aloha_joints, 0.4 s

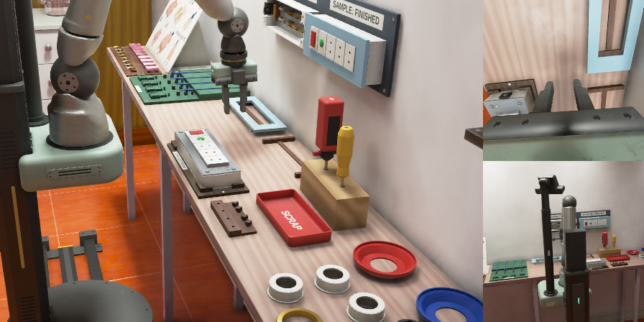R joints 23 13 18 125 -6 40 -90, 435 -43 84, 5 0 -100, 100 -1 5, 33. Torso joints 412. Base. Camera -59 -1523 619, 30 86 -40, 95 -32 3
[0.396, 0.218, 0.315, 2.188, -0.104, 0.702, -1.572, 0.30, 0.412, 0.000, 0.000, 0.000]

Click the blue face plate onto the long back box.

[0.162, 0.357, 0.337, 2.052, -0.199, 0.703, -1.250, 0.30, 0.412, 0.000, 0.000, 0.000]
